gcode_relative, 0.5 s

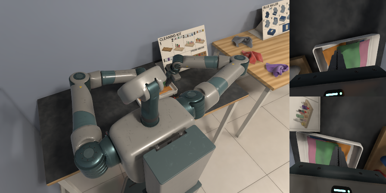R 488 -425 837, 28 6 -96, -96 10 -27, 2. L 510 -214 837, 26 -12 -96, 96 -10 27, 2. Base. Camera -279 200 1810, 58 -32 -75, -52 -85 -4

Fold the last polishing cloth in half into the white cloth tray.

T1 G91 G1 X-0.8 Y0.0 Z-1.0 A-0.2 B-0.4 C0.0 S3.7
T2 G91 G1 X-0.2 Y-0.1 Z-0.4 A0.0 B0.0 C0.0 S3.6
